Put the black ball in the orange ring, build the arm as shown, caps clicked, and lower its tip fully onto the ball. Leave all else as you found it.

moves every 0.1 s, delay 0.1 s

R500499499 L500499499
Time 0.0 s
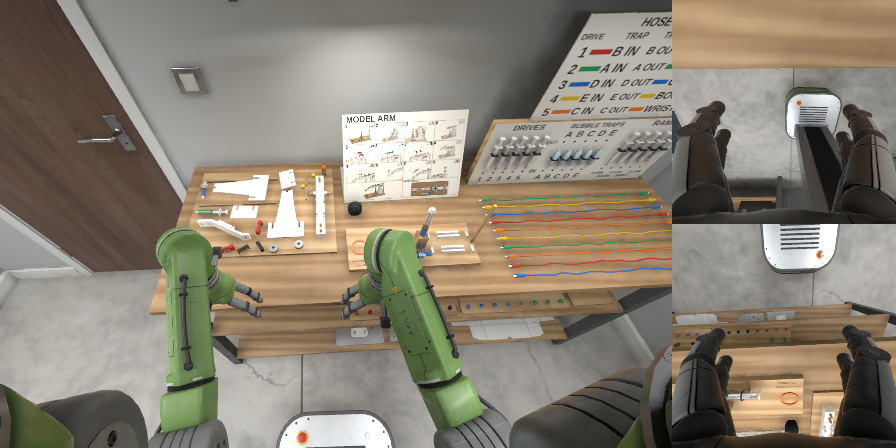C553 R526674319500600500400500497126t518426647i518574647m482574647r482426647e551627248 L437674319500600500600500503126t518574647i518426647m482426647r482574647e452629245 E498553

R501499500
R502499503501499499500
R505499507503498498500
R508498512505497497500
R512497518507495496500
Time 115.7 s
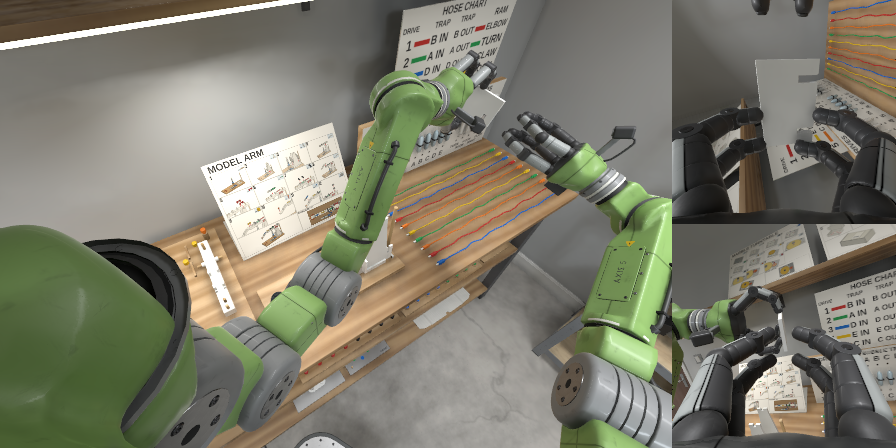C549 R587575377434476572567525570017t519483646i518517646m482517647r482483647e586606269 L567569399567525570466594500049t519536633i518471631m482473631r482519627e497612313 E529549

hold
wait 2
R498499499 L497499499
R497499499
hold
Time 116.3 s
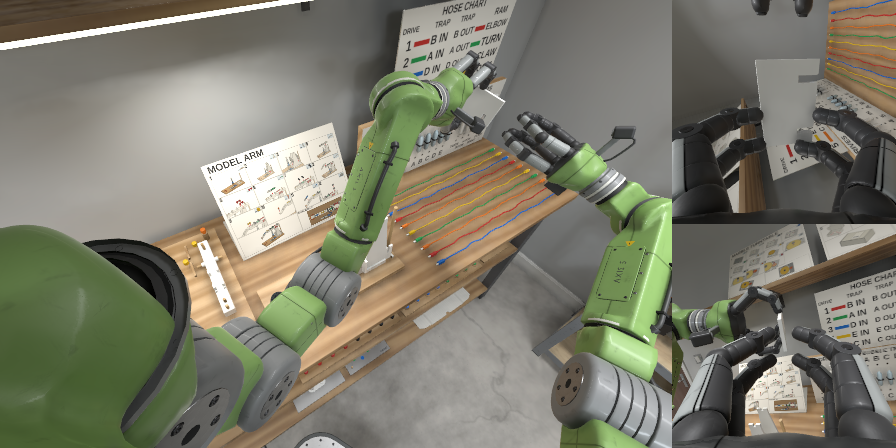C549 R587575377434476572567525570017t519483646i518517646m482517647r482483647e586606269 L567569399567525570466594500049t519536633i518471631m482473631r482519627e497613313 E529549

hold
L499499499
hold
R495497503501500498500
R486493512503499494500
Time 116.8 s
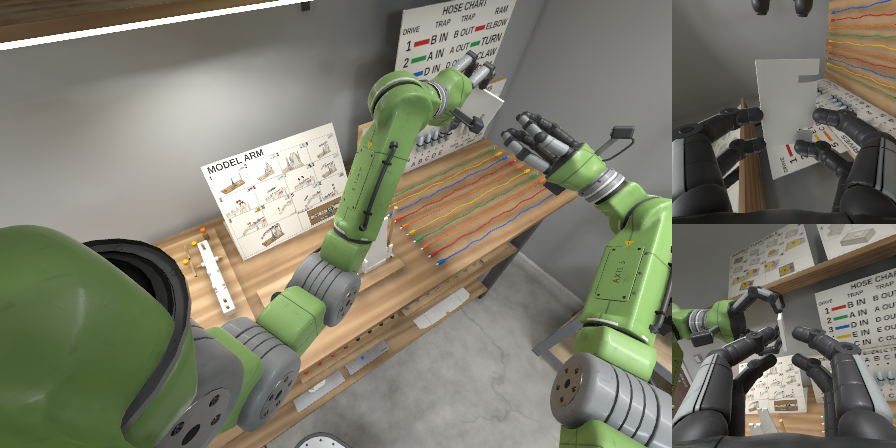C549 R587575378434477572567524570017t519483646i518517646m482517647r482483647e586606269 L567569399567525570466594500049t519536633i518471631m482473631r482519627e497613313 E529549

R481491518504499492500
R481493518
R485495513501500498500
R492498505
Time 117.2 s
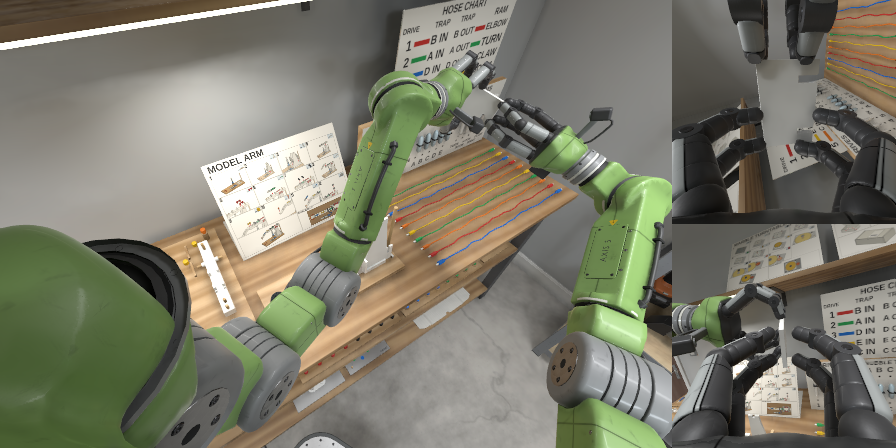C549 R580573385432479570568516572017t519483646i518517646m482517647r482483647e585602275 L567569399567525570466594500049t519536633i518471631m482473631r482519627e497613313 E529549

L499499498
hold
R500498498
Rt500505500i500495500m500494500r500506500
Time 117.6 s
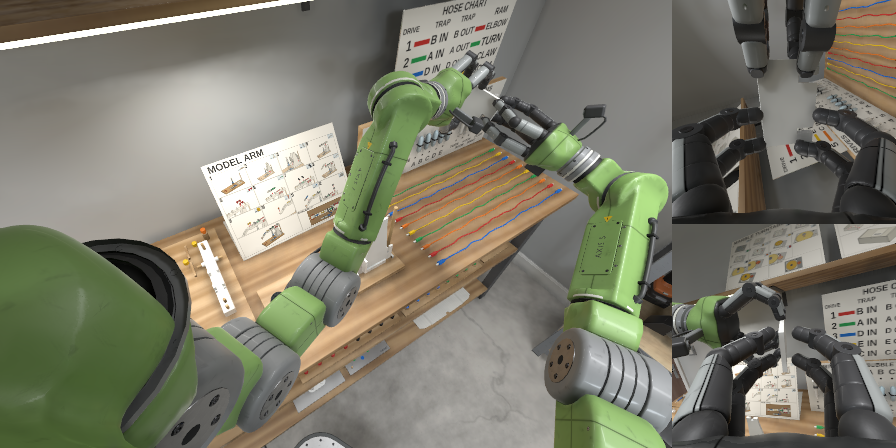C549 R579572386432479570568515572017t519483646i518517646m482517647r482483647e584601276 L567569399567525570466594500049t519536633i518471631m482473631r482519627e497613313 E529549

hold
Rt500505500i500495500r500506499
Rt500505500i500495500m500494499r500506499
Rt500505500i500495500m500494500r500506500
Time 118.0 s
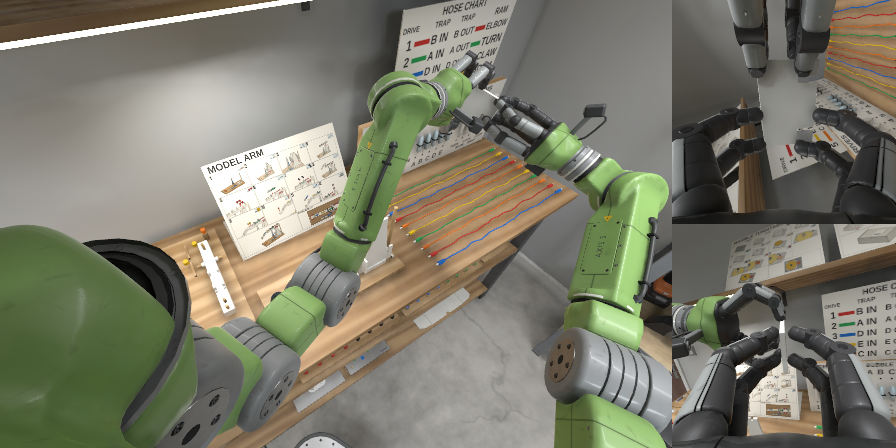C549 R579572386432479570568516571008t519488647i518512647m482511647r482489647e584601276 L567570399567525570466594500049t519536632i518471631m482473631r482519627e497613313 E529549

Rt500499500i500495500m500499500
Ri500495500r500500499
Rt500513494i500484492m500481491r500517491 Li501509498m501506499
Rt500527486i500467478m500464477r500535477
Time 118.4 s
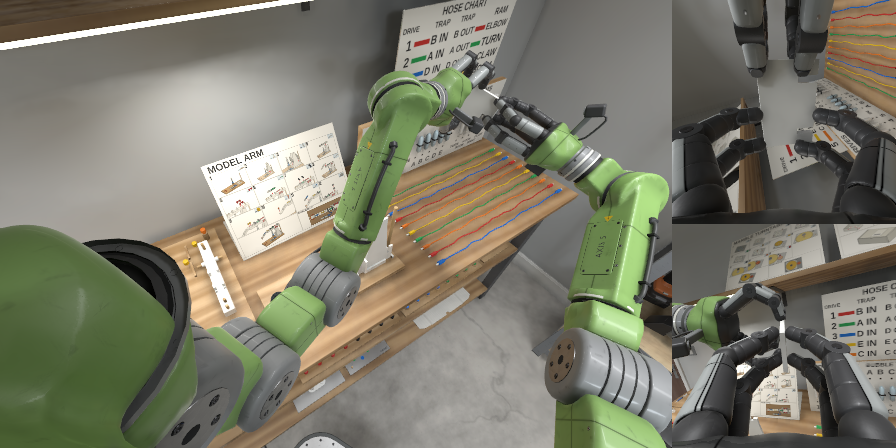C549 R579572386432479570568515571004t519488647i518508647m482510647r482491647e584601276 L567569399567525570466594500049t519536632i518471631m482473631r482519627e497613313 E529549

Rt500536476i500456462m500454462r500546462
hold
Rt500533477r500544464
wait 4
R500500498
hold
hold
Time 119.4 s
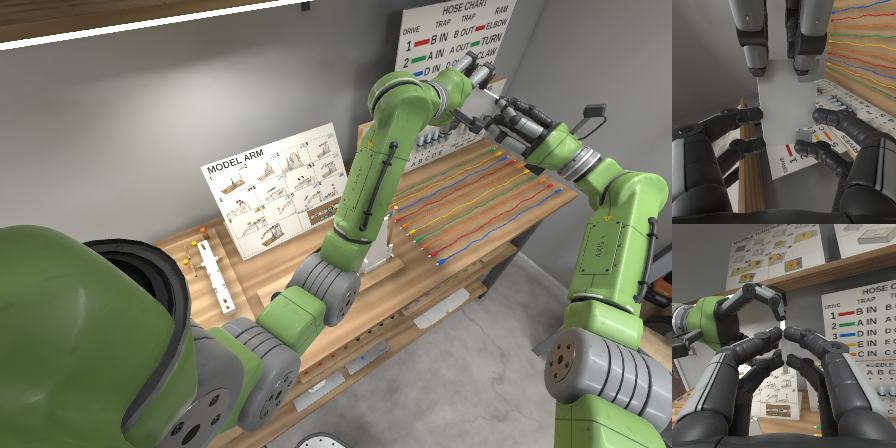C549 R579572386432479570568515571000t519492646i518507646m482508646r482493646e584601276 L567570399567525570466594500049t519536632i518471632m482472631r482519627e497613313 E529549

Lt500491497i501507498m501505499
Lt500496498i500503499m500502499
Lt500500501i500499500m500499500
Lt500501502r500502500
Lt500501502i500498500m500498500r500503500
Lt500503504i500497500m500497500r500503500
Lt500505506i500494504m500493503r500507501
Lt500509511i500489512m500488512r500517515
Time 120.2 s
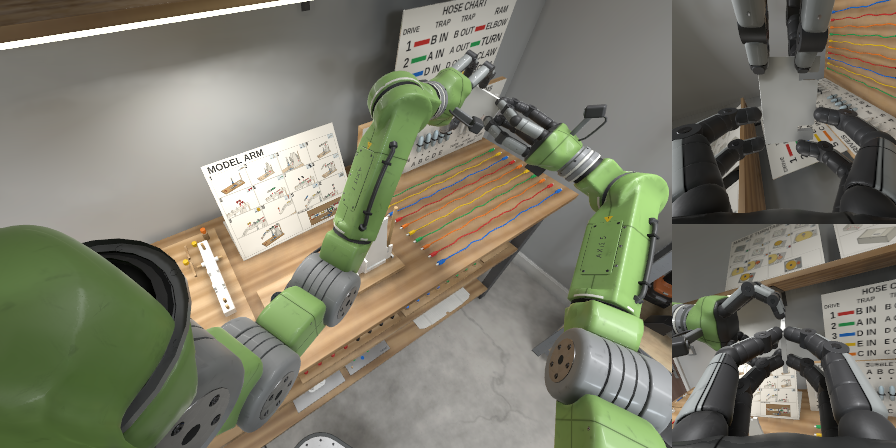C549 R579573386432479570568515571000t519492646i518507646m482508646r482493646e584601276 L567569399567525570466594500053t519538635i518469632m482471631r482522628e497613313 E529549

Li500489513m500488513r500517517
Lt500502506
Ri500457465m500455464 Lm500498504r500510507
Lt499497500r500507504
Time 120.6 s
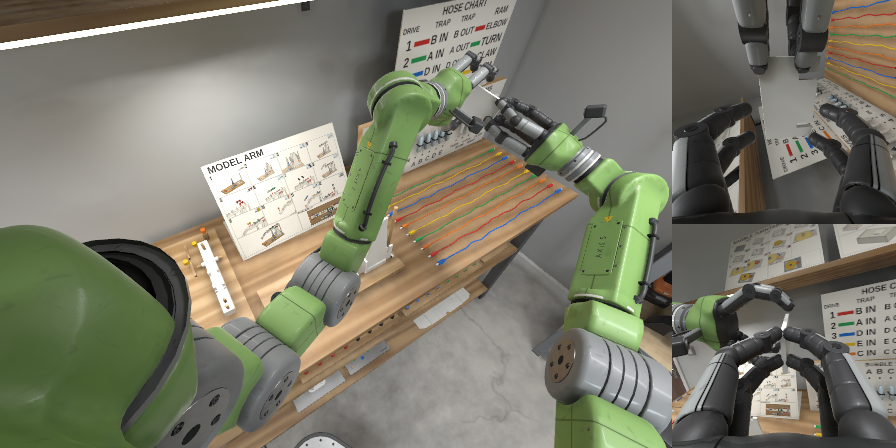C549 R579572386432479570568515571000t519492646i518506646m482508646r482493646e584601276 L567569399567525570466594500074t519547646i518456645m482457644r482540643e497613313 E529549

Lt499497498i500501500r500503502
Lt500498498r500499499
hold
Lr500498499
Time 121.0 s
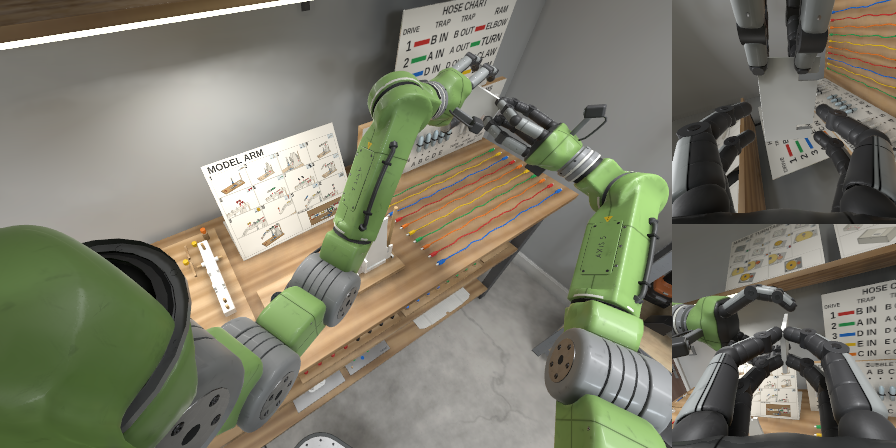C549 R579572386432479570568515571000t519492646i518507646m482508646r482493646e584601276 L567569399567525570466594500070t518543645i518457645m482457645r482544646e497613313 E529549

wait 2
L487494487
R497502496 L477487476
R485516484499500501500 L481470481e500489505
R471530472498501502500 L491453491e509472518
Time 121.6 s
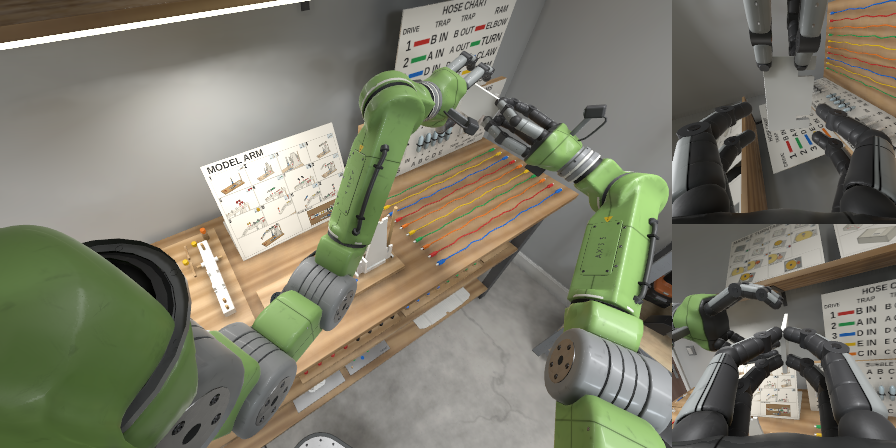C549 R578573385432479570568516571000t519492646i518507646m482508646r482493646e584602275 L562567394567524570466594500070t519543645i518457645m482457645r482543646e495614311 E529549

R459528471497501502500 L496444496
R451519477496501502500 L498444497
R450520490495503500500 L498454497
R455527503493504499500 L497466497
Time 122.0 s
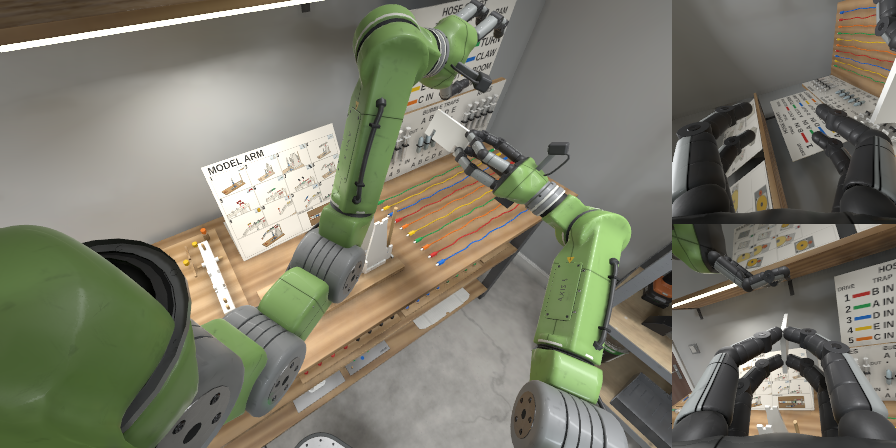C549 R563584375434481573569521569000t519492646i518507646m482508646r482493646e572617262 L560546392567525570466594500070t519543645i518457645m482457645r482543646e499599319 E529549

R468541506493503498500 L497478498
R480553504495503498500 L498487498
R489559501496503498500 L500494498
R493560499496502498500 L500497498
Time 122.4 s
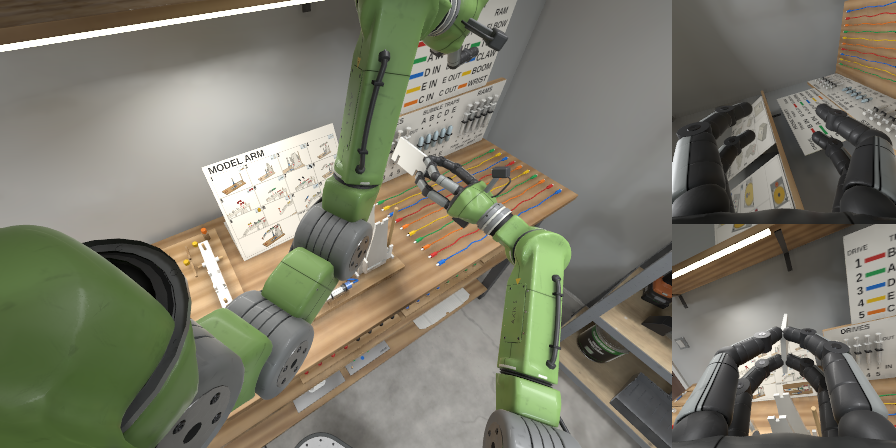C549 R549602377438489578574525563000t519492646i518507646m482508646r482493646e564624256 L559535391567525570466594500070t519543645i518457645m482457645r482543646e501590322 E529549

R494560498496502499500
R494560498497502499500
R494559498497502498500
R495557498497502498500
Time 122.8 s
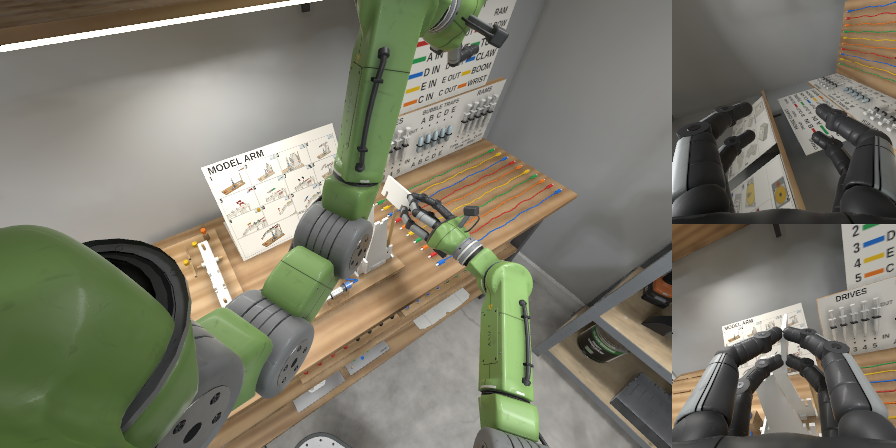C549 R546629377440495580576527559000t519492646i518507646m482508646r482493646e561630253 L559535391567525570466594500070t519543645i518457645m482457645r482543646e501590322 E529549

R497553498498502499500
R498549498
R499538498
R500527498
